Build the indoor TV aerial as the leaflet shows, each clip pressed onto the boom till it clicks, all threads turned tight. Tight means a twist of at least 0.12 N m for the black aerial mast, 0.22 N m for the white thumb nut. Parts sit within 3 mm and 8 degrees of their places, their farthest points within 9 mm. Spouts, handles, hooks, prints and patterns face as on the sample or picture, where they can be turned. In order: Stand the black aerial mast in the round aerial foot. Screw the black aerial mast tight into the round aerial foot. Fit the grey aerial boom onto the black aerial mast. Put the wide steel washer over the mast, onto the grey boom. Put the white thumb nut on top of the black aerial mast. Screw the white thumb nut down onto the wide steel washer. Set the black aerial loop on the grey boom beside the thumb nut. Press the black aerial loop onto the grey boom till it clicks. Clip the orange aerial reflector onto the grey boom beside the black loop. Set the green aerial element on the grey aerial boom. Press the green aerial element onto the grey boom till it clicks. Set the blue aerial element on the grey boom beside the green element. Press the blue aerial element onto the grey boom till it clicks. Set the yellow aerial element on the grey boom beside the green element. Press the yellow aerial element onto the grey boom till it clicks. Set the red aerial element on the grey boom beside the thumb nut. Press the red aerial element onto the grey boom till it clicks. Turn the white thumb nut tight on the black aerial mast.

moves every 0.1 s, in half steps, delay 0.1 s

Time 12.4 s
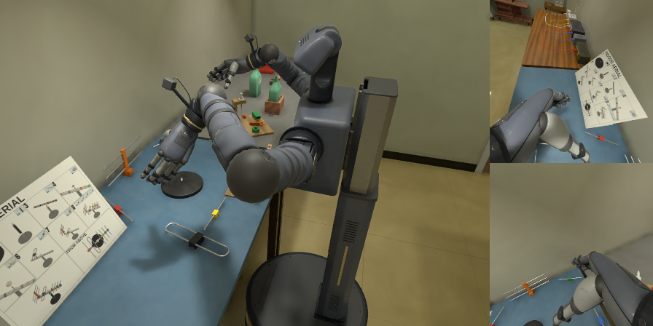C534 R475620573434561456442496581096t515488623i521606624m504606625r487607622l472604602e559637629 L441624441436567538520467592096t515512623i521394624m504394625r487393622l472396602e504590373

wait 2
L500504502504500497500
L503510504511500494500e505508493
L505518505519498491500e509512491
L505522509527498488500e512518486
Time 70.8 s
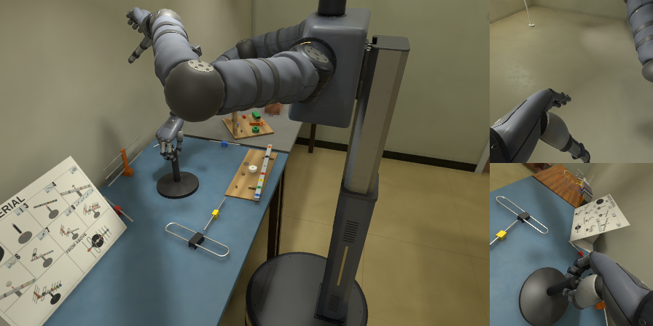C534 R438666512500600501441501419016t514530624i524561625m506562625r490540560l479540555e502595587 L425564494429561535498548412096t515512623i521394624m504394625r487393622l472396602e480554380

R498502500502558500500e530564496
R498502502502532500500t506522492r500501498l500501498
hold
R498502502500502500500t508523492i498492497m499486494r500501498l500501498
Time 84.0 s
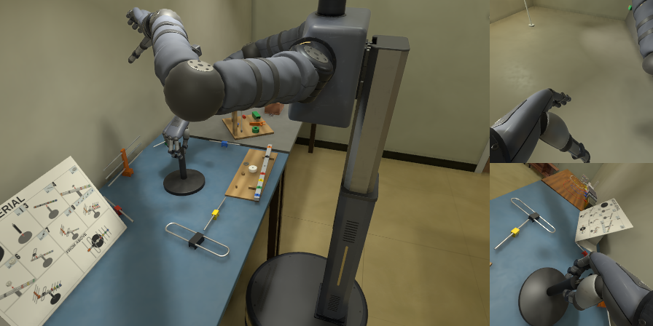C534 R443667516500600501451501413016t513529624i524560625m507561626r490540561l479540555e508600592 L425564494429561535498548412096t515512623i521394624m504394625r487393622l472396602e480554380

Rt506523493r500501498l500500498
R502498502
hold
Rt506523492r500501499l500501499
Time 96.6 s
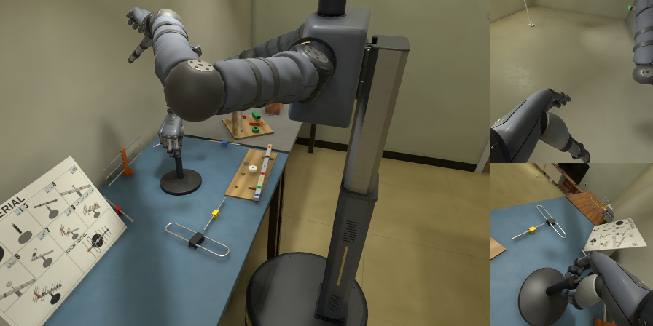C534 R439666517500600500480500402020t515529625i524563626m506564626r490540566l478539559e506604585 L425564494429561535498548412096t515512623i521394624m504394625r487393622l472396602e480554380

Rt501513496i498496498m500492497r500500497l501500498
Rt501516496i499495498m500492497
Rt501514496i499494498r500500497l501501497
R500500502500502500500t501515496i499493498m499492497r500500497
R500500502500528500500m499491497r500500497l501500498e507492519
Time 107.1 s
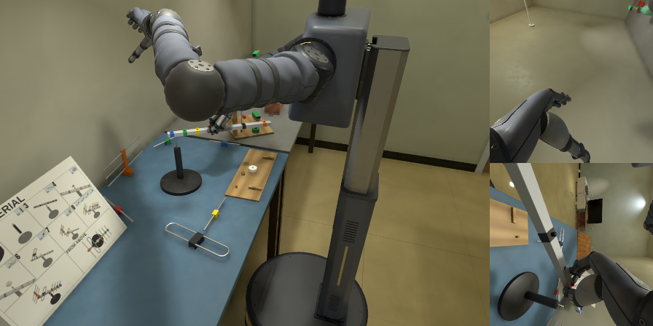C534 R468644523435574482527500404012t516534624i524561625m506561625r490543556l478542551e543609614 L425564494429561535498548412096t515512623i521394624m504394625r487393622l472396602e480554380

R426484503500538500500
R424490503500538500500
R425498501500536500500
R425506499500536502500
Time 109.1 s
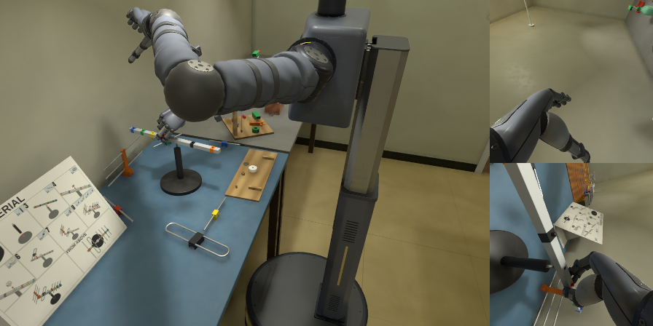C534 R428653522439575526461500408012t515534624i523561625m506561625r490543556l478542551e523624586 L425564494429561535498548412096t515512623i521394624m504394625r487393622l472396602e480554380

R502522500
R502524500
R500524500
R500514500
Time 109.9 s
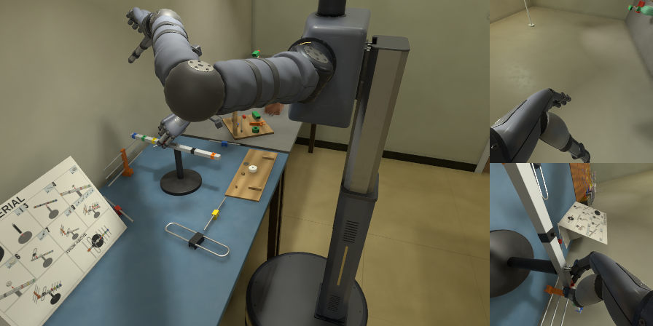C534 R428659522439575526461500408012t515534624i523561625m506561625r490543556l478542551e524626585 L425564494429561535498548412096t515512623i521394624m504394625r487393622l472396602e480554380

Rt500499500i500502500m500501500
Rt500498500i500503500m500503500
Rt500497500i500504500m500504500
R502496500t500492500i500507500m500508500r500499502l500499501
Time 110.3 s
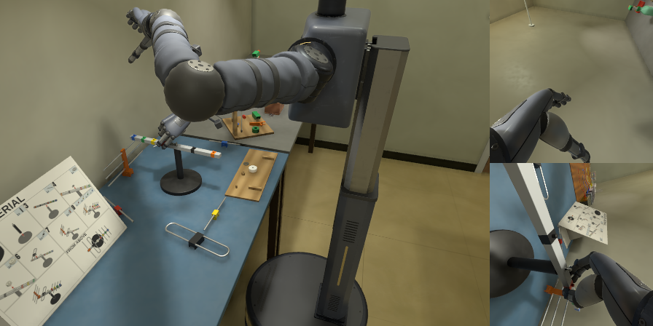C534 R428659522439575526461500408017t515531625i524564626m506564625r490543556l478542551e524626585 L425564494429561535498548412096t515512623i521394624m504394625r487393622l472396602e480554380

R502480500m500506500r500496504l501498505
R500462502r500499505l501499504
R498452502m501501500r500499503l501498504
R500454500r500500506l501499504
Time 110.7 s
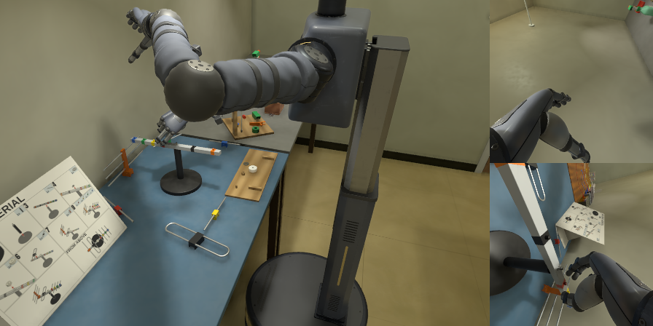C534 R428654522439575526461500408031t515524625i524570626m506570625r490541560l478540554e524625585 L425564494429561535498548412096t515512623i521394624m504394625r487393622l472396602e480554380

R502472498l500499504
Rr500499505
hold
Rl501500501
hold
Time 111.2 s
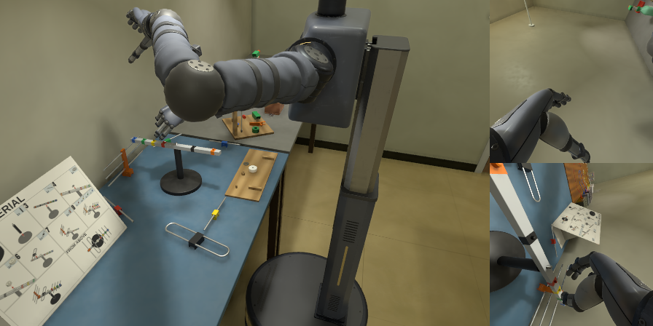C534 R428649522439575526461500408031t515524625i524570626m507570625r490540566l479539559e522623586 L425564494429561535498548412096t515512623i521394624m504394625r487393622l472396602e480554380

R500500500t500496500i500505501m499496498
Rt500485502i498517502m498483486
Rt500473500i496527500m499476469
Rt500470498i495528498m500481459
Rt500478497i494520496m501490468
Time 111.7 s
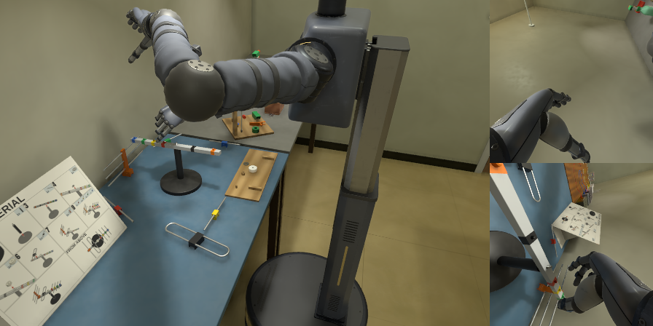C534 R428649522439575526461500408050t515505626i521591627m505549603r490540566l479539559e522623586 L425564494429561535498548412096t515512623i521394624m504394625r487393622l472396602e480554380

Ri495510497m501497480
hold
Rm500500495
hold
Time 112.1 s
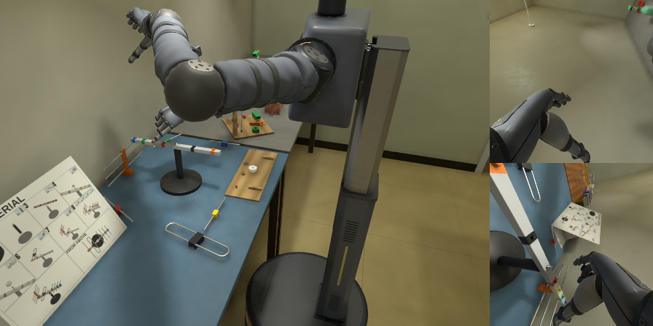C534 R428649522439575526461500408071t515488623i515606624m506543576r490540566l479539559e522623586 L425564494429561535498548412096t515512623i521394624m504394625r487393622l472396602e480554380

Rm500500499
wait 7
R524498509497502494500t500507501i500486502
R549498515495506491500t500511501i500482498
R570500522490510487500t500512501i500484497
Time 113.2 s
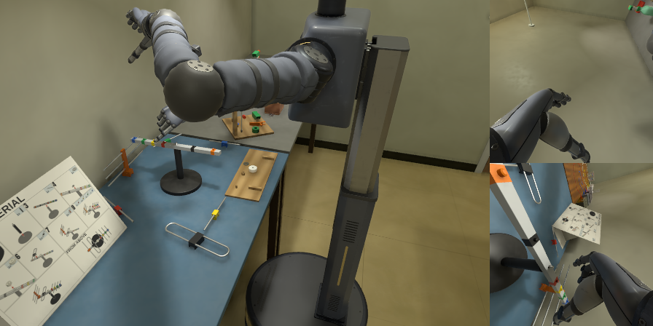C534 R432649523442577526460500408064t515492624i515598625m506544575r490540566l479539559e523623587 L425565494429561535498548412096t515512623i521394624m504394625r487393622l472396602e480554380

R583502528487514484500t500511498i500488487
R588508531487514482500t500511492i501488485
R587516529487514480500t501513484i501490488
R583526530487514480500t501510484i501492494
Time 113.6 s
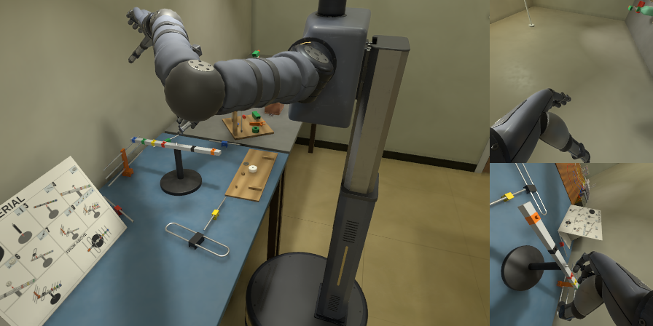C534 R450650528453585523451497413038t515508620i516578611m506544575r490540566l479539559e534626594 L425564494429561536498548412096t515512623i521394624m504394625r487393622l472396602e480554380

R579534531487514482500t501511489i500498498
R577544531487512482500t500504496i500497500
R575550531487512482500t500503499i500498500
R571554532487514482500i500499500
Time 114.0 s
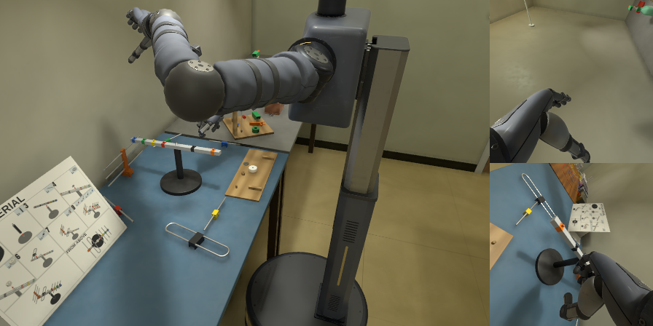C534 R468658535468593518442496418025t516519607i516573608m506544575r490540566l479539559e549628601 L425564494429561536498548412096t515512623i521394624m504394625r487393622l472396602e480554380

R571556530487514480500t501505498i501495498m500500498r500501498l500501499
R569558528487514482500t500501500i500498500m500500499r499500500l500501500
R567560528487512482500t500504499i501494499m500500498r500500498l500500499
R567560528487512482500t500500501i500502501m500500501r500500501l500500501
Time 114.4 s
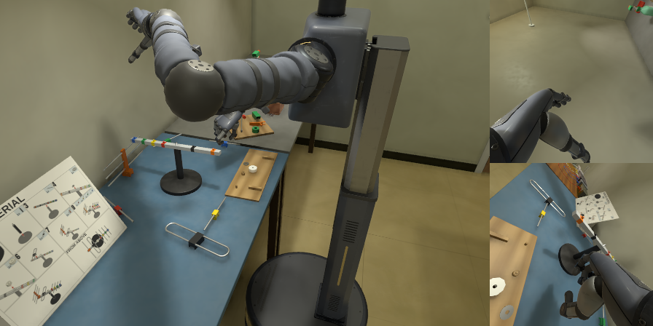C534 R483671541482598511434497425020t516521606i517570607m506544573r490540566l479540559e565626606 L425564494429561535498548412096t515512623i521394624m504394625r487393622l472396602e480554379

R563558527487512482500
R556552522490512485500l500500501
R547544519492510487500
R537536515492508489500
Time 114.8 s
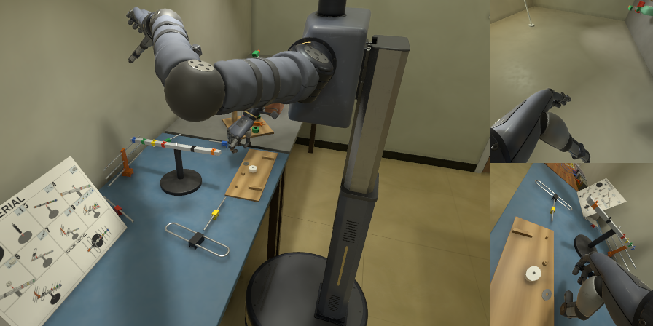C534 R497683546495600503427499431021t517522607i517571608m506544574r490540566l479539560e577622610 L425564494429561535498548412096t515512623i521394624m504394625r487393622l472396602e480554380

R526528510493506493500
R515516506497502496500
R506504501500500498500
R500500500
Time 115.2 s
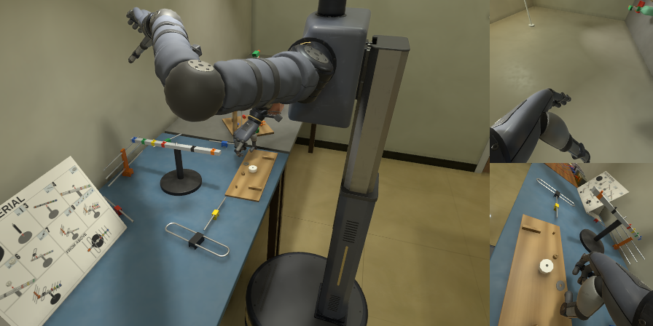C534 R502688548500600500425500434021t517522607i517571608m506544574r490540566l479539560e581620611 L425564494429561535498548412096t515512623i521394624m504394625r487393622l472396602e480554380

hold
R500504500
R500524498
R497544496
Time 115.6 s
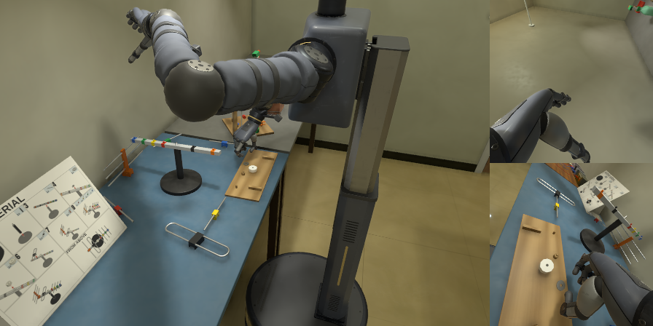C534 R502689548500600500425500434021t517522607i517571608m506544574r490540566l479539560e581620611 L425564494429561535498548412096t515512623i521394624m504394625r487393622l472396602e480554380

R497546496500502502500
R500538498
R500530500500500500500
R500522500
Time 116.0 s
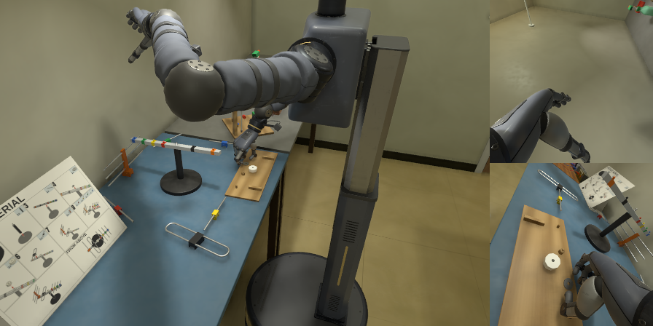C534 R501698547500600500424500434021t517522607i517571608m506544574r490540566l479539560e581624608 L425564494429561535498548412096t515512623i521394624m504394625r487393622l472396602e480554380

R500512500
hold
Rt501504500i500496501
Rt501505500
Ri500496501
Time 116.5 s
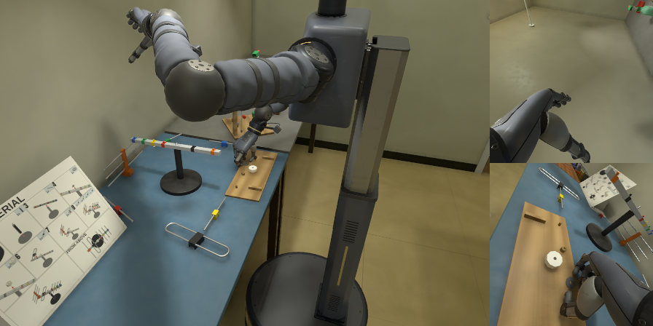C534 R501700547499600500425499434020t517522606i517571607m506544574r490540566l479539560e580625607 L425564494429561535498548412096t515512623i521394624m504394625r487393622l472396602e480554380

Rt500503500i500495501
Rt500502500
Rt500502500i500495500
Rt500503500i500495500
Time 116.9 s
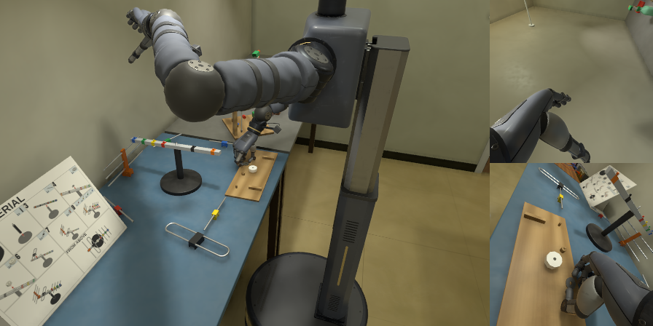C534 R501700547499600500425499434012t517527606i517565607m506544574r490540566l479539560e580625607 L425564494429561535498548412096t515512623i521394624m504394625r487393622l472396602e480554380

Rt500503500
Rt500503500i500496501
Rt500500499i500499500
Rt501502499i501497499m500500498r500500498l500500498
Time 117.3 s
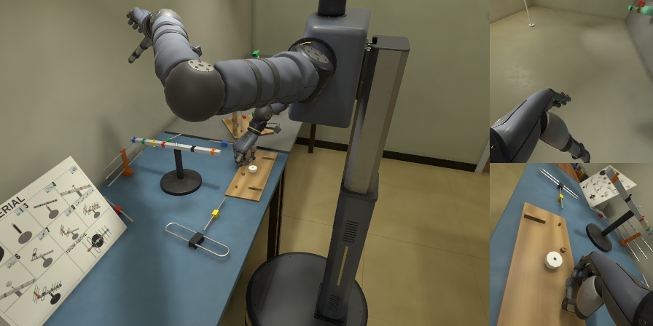C534 R501700547499600500425499434009t517529607i518562608m506544574r490540566l479539560e580625607 L425564494429561535498548412096t515512623i521394624m504394625r487393622l472396602e480554380

Rt501503498m500500497r500500497
Rt501504499i501496499m500500497l501500497
Rm500500497r500500497
Rm500500497r500500497l501501498
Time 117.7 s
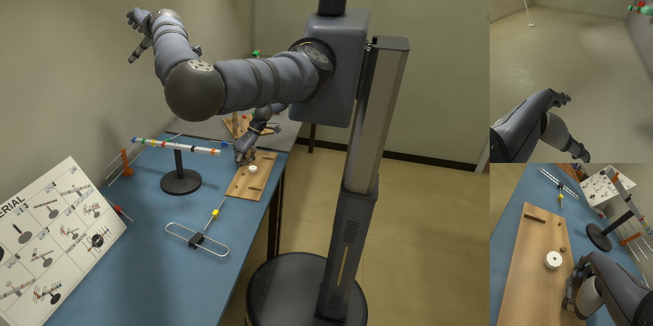C534 R501700547499600500425499434008t518530606i518562607m506544572r490540564l479539557e580625607 L425564494429561535498548412096t515512623i521394624m504394625r487393622l472396602e480554380

Rm500500497l500500498
Rm500500497r500500497l500500498
hold
Rm500500497r500501497l500501498
R502502502
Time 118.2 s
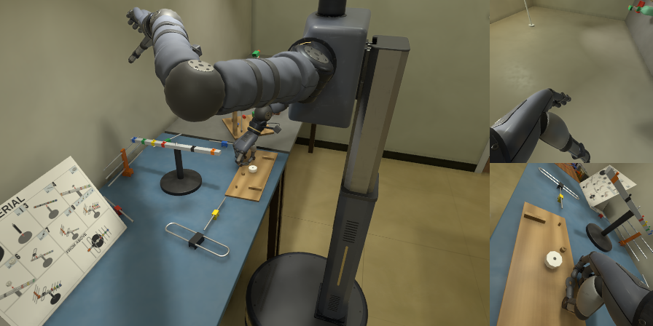C534 R501700547499600500425499434008t518530607i518563608m506544567r491540560l479540554e580625607 L425564494429561535498548412096t515512623i521394624m504394625r487393622l472396602e480554380

R502486502
R500466500m500501499r499501499l500501499
R489446496
R476432489
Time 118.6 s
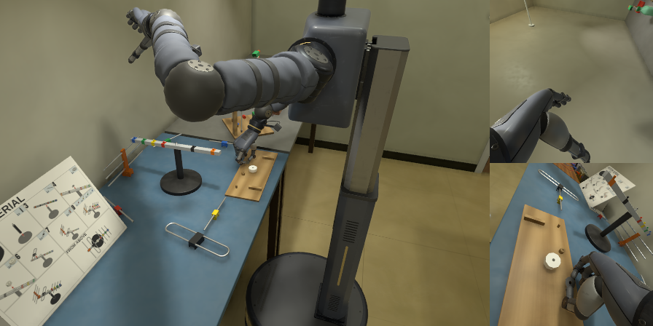C534 R501696547500600500425500434008t518530607i518562608m506544565r490541558l479541553e581624608 L425564494429561535498548412096t515512623i521394624m504394625r487393622l472396602e480554380

R461424482
R447422473
R439424469
R432428466
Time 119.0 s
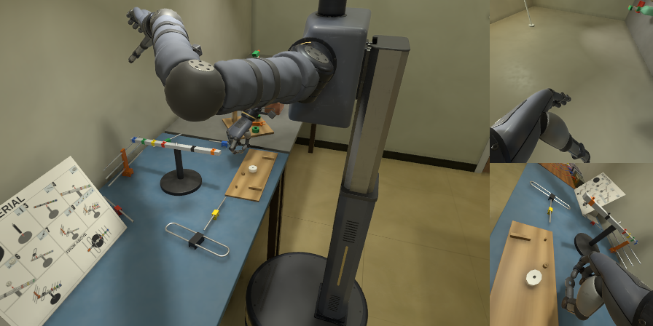C534 R494681544500600500425500434009t518530607i518562608m506545565r490542558l478541552e574624608 L425564494429561535498548412096t515512623i521394624m504394625r487393622l472396602e480554380

R430432462
R427438460
R425442459
R423446457
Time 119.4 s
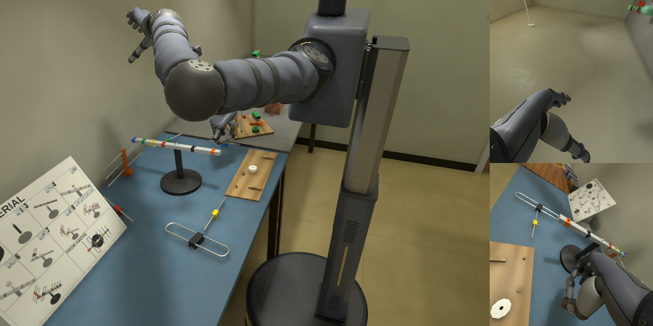C534 R479666536500600500425500434009t518530607i518562608m506545565r490542558l478541552e557628603 L425564494429561535498548412096t515512623i521394624m504394625r487393622l472396602e480554380

R419452458
R419456456
R417462456
R417470458
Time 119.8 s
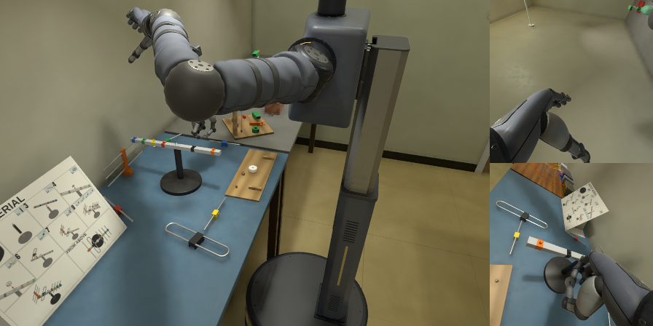C534 R461655526500600500425500434009t518530607i518562608m506545565r490542558l478541552e536628594 L425564494429561535498548412096t515512623i521394624m504394625r487393622l472396602e480554380

R422486465
R431502474
R447516484
R462520491
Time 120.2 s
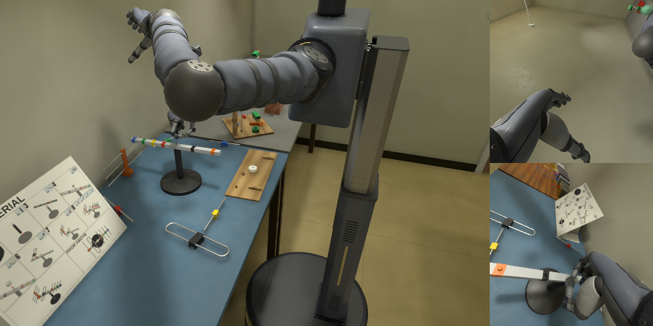C534 R445652519501600500425501434009t518530607i518562608m506545565r490542558l478541552e521625583 L425564494429561535498548412096t515512623i521394624m504394625r487393622l472396602e480554380

R481514497
hold
hold
R502500500500500500500
